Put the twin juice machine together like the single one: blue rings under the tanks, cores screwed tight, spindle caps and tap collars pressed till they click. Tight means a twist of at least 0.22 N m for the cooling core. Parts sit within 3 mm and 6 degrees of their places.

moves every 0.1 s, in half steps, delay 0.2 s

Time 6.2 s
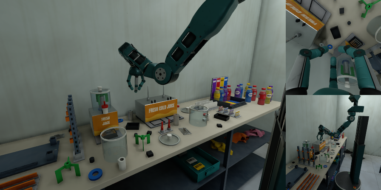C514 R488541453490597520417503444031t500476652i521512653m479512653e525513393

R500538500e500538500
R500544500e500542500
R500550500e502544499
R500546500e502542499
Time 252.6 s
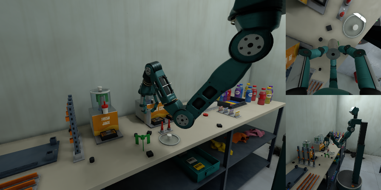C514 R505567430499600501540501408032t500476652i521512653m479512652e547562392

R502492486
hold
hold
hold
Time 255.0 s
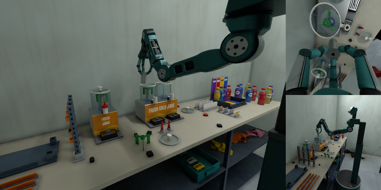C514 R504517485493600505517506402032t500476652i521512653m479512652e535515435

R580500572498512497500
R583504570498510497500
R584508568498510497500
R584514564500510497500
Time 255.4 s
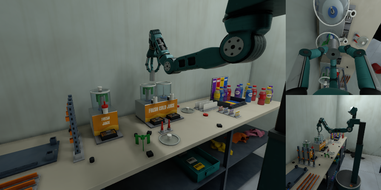C514 R521516502497600501507502400032t500476652i521512653m479512652e546507444

R573530554500510497500
R559548543500508497500
R533556522
R509552505
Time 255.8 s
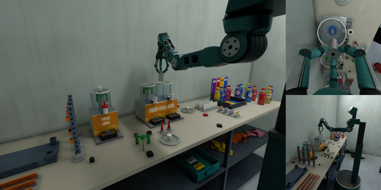C514 R539520516499600500499500400032t500476652i521512653m479512652e557503450

R497530500
R499508498
hold
hold
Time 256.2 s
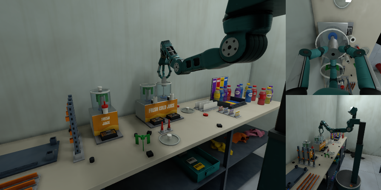C514 R543531519500600500498500400032t500476652i521512653m479512652e560510449

hold
hold
hold
R497496500
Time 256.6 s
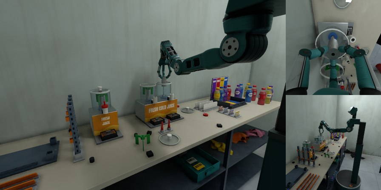C514 R543531519500600500498500400032t500476652i521512653m479512652e560510449

hold
hold
hold
R498500501
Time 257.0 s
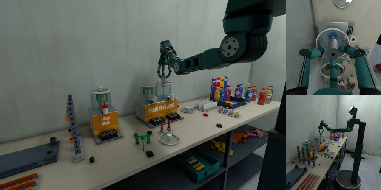C514 R543531519500600500498500400032t500476652i521512653m479512652e560510449

R500502503497500500500
R500504503
R501506502
R500512500
R500518500
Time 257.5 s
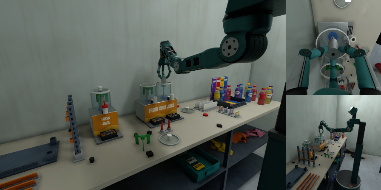C514 R543532520500600499498499400032t500476652i521512653m479512652e560509450

R500528500
R500536500
R500540500
R502542499
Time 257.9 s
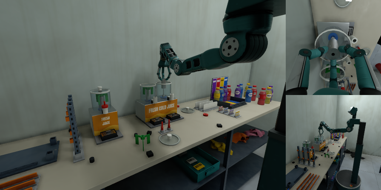C514 R543536520500600499498499400032t500476652i521512653m479512652e560512449

R502542499
R500540500
R500532500
R500520500500504500500
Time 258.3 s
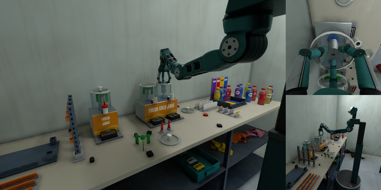C514 R543545520500600499498499400032t500476652i521512653m479512652e561518447

R502508499500516500500
R500502500500530500500
R500500500500544500500
R502500499500554500500
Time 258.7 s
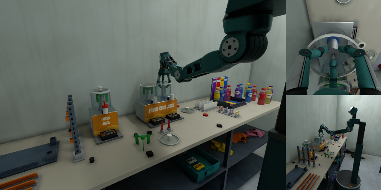C514 R543551520500600499492499400032t500476652i521512652m479512652e560521446

R500500500500564500500
R500500500500570500500
R500498500502566499500
R500500500500560500500
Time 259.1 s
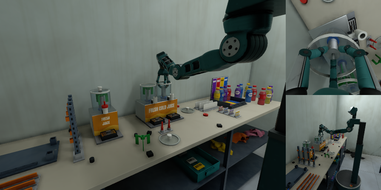C514 R543551520499600499454499411032t500476652i521512652m479512652e557515447

R500500500500542500500
hold
hold
hold
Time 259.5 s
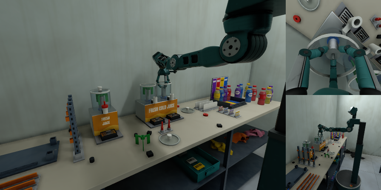C514 R542551520499600500421499438032t500476652i521512652m479512652e554502448

Rt500510497i485492493m515491493
R500498500t500503499i495498498m505497498
Rt500499500i501500500m499500500
Rt500499500i501501500m499501500
Rt500498500i501501500m499501500
Rt500498500i502501500m498501500
Rt500497500i503502500m497502500
R500496500t500497499m497502499
R500484500t500496500
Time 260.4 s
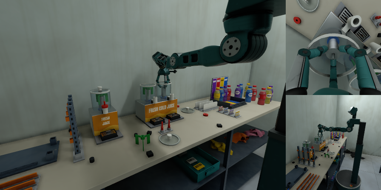C514 R542551520499600500421499439037t500473652i523513653m477513653e554501449

R500476500500494500500t500503501i500500499m499500500
R500484500500472500500t500503501i499500500m499501501
R500494500500452500500t500504501
R500498500500442500500t500502499i497498499m503498499
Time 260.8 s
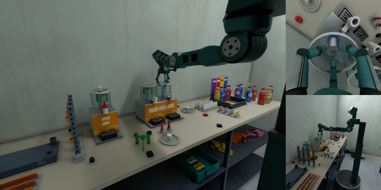C514 R542547520499600500424499435040t500472652i524514652m475515652e554500449

R501498502500436500500t500509496i488493495m512493495
R501498502500436500500t500502500i497498500m504498500
R501496502500436500500t500498501i502501501m500500501
R500498500500434500500t500503499i497498499m504498499
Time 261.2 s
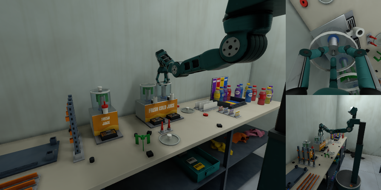C514 R542547520500600499460499408026t500479650i518510650m481511650e556513447

R500498500500438500500t500500501i501501501m500500501
R502502499500460500500t500503499i496498499m504498499
R500504500501488502500t500507497i491495496m509495496
R500514500501514502500t500498501i502501501m498501501
